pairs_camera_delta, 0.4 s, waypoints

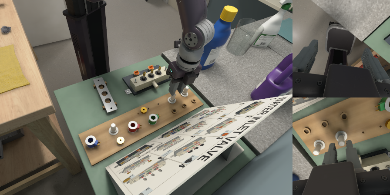R 107 -28 618, -12 60 79, -92 24 -32, 22. L 187 -372 749, -11 60 79, -49 66 -57, 94. Base. Camera 536, 11 -60 -79

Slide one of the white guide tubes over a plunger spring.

R: position x=-4 y=+20 z=+26 rotation rx=-0.1 ry=+0.1 rz=-0.1 | L: position x=+0 y=+0 z=+0 | base forward=+0 left=+0 turn_left=+0.0
